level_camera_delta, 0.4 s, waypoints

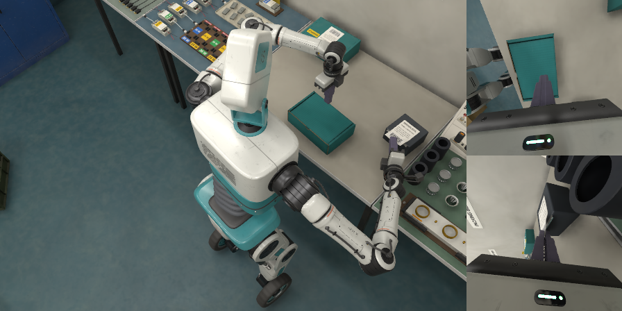R 487 1473 908, 22 30 93, -7 95 -29, 3. L 249 1393 1064, 0 100 0, 77 0 64, 0. Base. Camera 1556, -8 86 51, 100 9 0

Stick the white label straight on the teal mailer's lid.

R499497499499500500497 L500500500 B500500500
